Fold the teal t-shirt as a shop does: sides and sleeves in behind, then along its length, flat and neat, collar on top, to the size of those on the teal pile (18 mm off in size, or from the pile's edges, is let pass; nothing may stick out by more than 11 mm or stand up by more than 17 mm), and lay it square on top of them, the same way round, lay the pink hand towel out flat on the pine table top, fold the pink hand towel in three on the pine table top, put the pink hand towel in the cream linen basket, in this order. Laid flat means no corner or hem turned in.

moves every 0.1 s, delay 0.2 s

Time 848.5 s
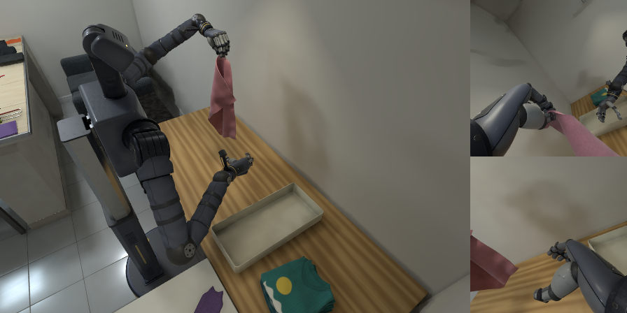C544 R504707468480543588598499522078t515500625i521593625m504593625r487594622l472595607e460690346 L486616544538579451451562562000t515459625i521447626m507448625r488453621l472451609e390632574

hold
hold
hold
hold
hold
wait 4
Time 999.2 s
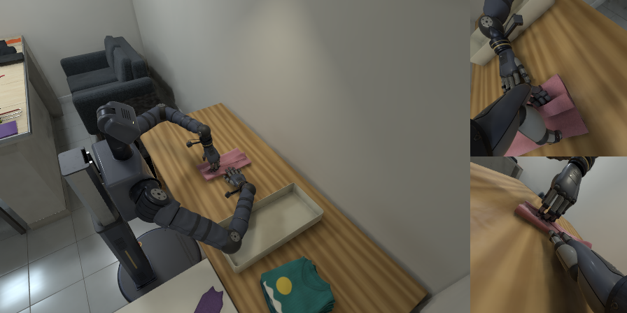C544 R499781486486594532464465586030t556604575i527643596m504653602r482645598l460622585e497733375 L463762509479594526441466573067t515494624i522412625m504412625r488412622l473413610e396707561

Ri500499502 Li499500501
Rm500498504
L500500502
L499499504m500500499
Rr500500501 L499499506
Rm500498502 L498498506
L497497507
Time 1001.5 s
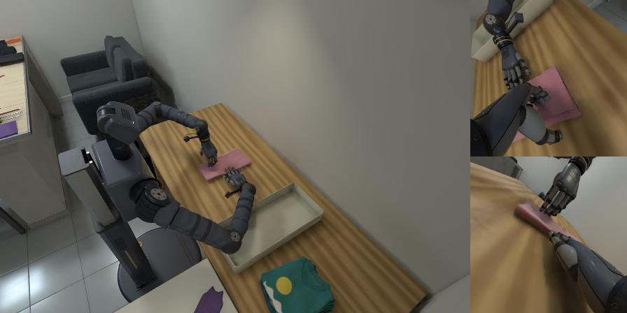C544 R499781486486594532464465586031t556604575i527645596m504653602r483645597l460622585e497733375 L459759516479594526441466573067t515494624i521412626m505412625r488412622l473413610e389705564

L498498492498500498500
Ri500500499 L498498489497500497500
Ri500501498 L498498488496500497500
Ri500501498r500500501 L499499487497500498500
Ri500501497 L500500486498500499500
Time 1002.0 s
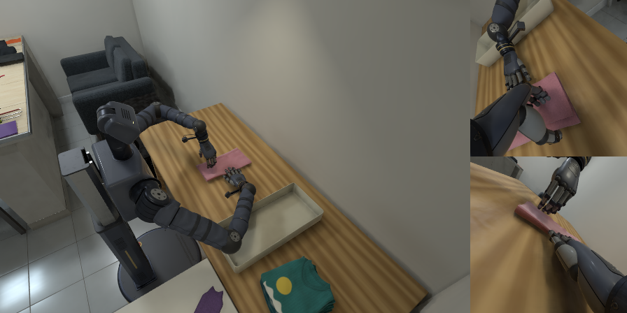C544 R499781486486594532464465586030t556604575i527643597m504653602r482645598l460622585e497733375 L458758511483596521440472575067t515494624i521412626m505412625r488412622l473413610e388706564

Ri500501497 L500501486
Ri500502495r500500499 L500502486
Ri500503494r500501499 L501504487
Ri501504493r500501498 L502505489e507500498
Ri501505491 L501507492
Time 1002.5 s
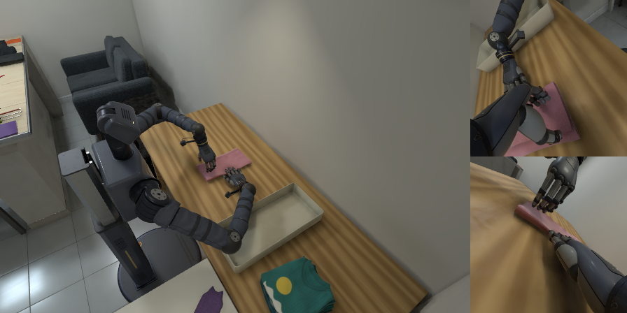C544 R499781486486594532464465586030t556604575i527644597m504653602r482645598l460622585e497733375 L458758504484597520439474575067t515494624i521412626m505412625r488412622l473413610e390707563

Ri501505490r500501498 L501509495
Ri501505491m501497504 L500510498
Ri500500499r500501497 L500508500
Ri500498503r500501497 L500505501
Ri500497504r500501497 Lm499499500
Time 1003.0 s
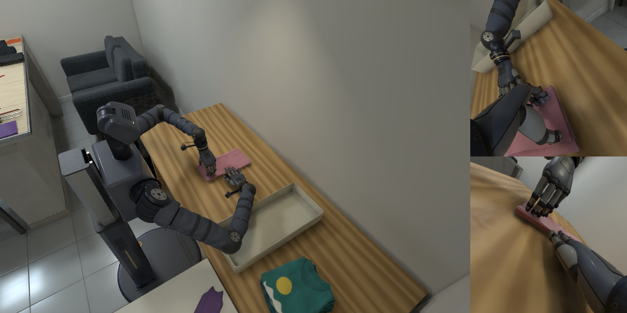C544 R499782486486594532464465586033t556604575i527648590m504654602r482645598l460622585e497733375 L458763501483597520439474575067t515494624i521412626m505412625r488412622l473413610e393709562

Ri500499501r500501496 L500501500
Rr500502495 L501501498
Rm500497503r500503493 L502501497
Rr500501497 L502501497i501499500m500499501
Ri500501497r500501500 L502501497
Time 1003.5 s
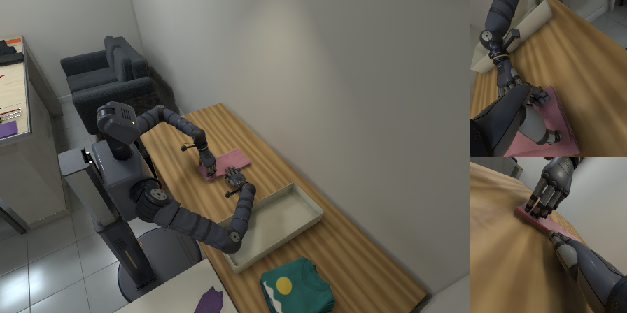C544 R499781486486594532464465586030t556604575i527644597m504653602r482646594l460622585e497733375 L459763500484597520439474575067t515494624i520413626m504412625r488412622l473413610e393709562

Rm501496503 L502501496i501498499
Ri500501497r500500502 L502501496
Ri500501496r500497505 L502501497m499498500
Ri500502496 L502501497i501497500
Ri500502495m500497503 Lm499497500
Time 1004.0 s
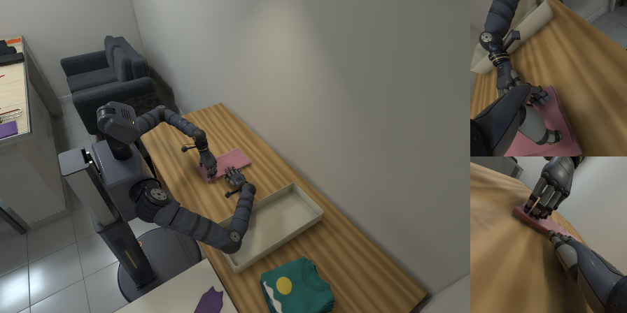C544 R499781486486594532464465586030t556604575i527644597m505653602r482648593l460622585e497733375 L460764499484597520439474575067t515494624i521413625m504413626r488412622l473413610e395709561

Ri500500498m500497504 Lm500497500
Ri500498503 L500501499
Ri500498505r500498502
Ri500500502 Li500499501
Ri500498503
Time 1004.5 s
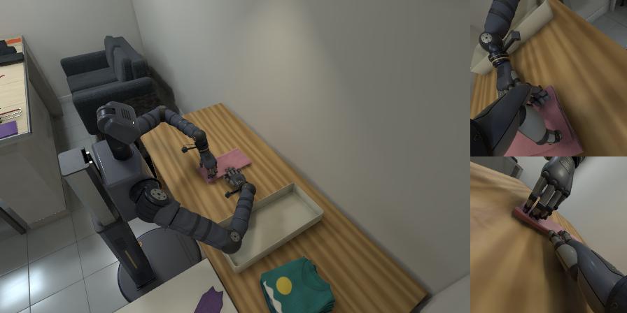C544 R499782486486594532464465586031t556604575i527645594m504653602r482646596l460622585e497733375 L460764498484597520439474575068t515494624i521411625m504412625r488412622l473413610e396710561

hold
R501499500 L500498500
R501492500i500498502e501490502 L500491500e501489500
R501484500499500500500m500498503e501481501 L501483500e501480500
R500476500e501477501 L500476500i500500499m500499500e501477500
